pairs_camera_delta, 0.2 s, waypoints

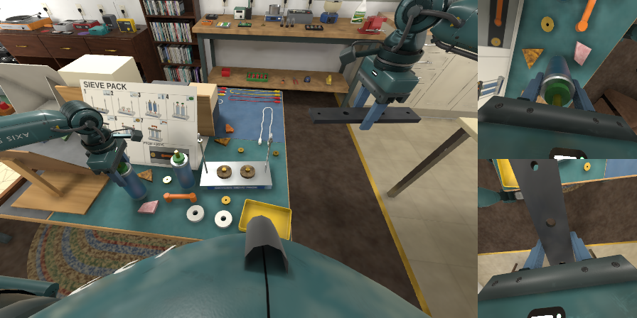R 293 -100 450, 1 66 75, -1 -75 66, 47. L -345 47 568, 0 66 75, 10 74 -66, 54. Base. Head 6 49. Camera 1377, 0 -66 -75

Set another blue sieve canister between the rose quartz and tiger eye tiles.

R: position x=+0 y=+0 z=-1 grip=-12 | L: position x=+0 y=+4 z=+4 rotation rx=+0.5 ry=+0.0 rz=-0.2 grip=-12 | base forward=+0 left=+0 turn_left=+0.0
